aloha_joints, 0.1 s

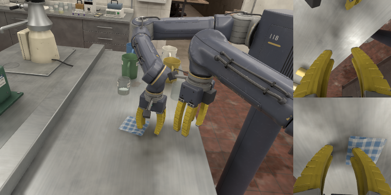R joints 83 40 -99 112 -129 96 8, 527 -182 12, 1 0 -100, 60 -80 0, 50. L joints 86 17 -80 105 -135 124 148, 520 0 156, 0 0 -100, -97 -23 0, 51. Camera 909 320 542, -49 -70 -53, -84 53 9
[1.495, 0.296, -1.394, 1.830, -2.355, 2.163, 2.578, 0.46, 1.448, 0.693, -1.720, 1.951, -2.255, 1.667, 0.131, 0.46]

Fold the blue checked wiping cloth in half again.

[1.495, 0.296, -1.394, 1.829, -2.354, 2.163, 2.578, 0.45, 1.447, 0.693, -1.722, 1.947, -2.245, 1.666, 0.120, 0.45]
